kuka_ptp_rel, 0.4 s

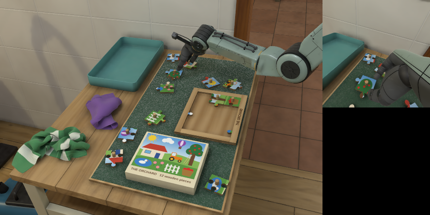R joints -11 24 69 -26 -57 79, 784 75 904, 34 27 -90, 61 -79 0, 16, tips 19 31 148, 20 81 150, 8 52 89, -13 48 80. Torso joints 760. Camera -191 860 1674, 64 -44 -62, -60 -80 -6

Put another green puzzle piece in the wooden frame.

PTP_REL {A1 -0.83, A2 8.01, A3 -17.79, A4 -6.91, A5 5.11, A6 13.05}
GRIP(16.4)
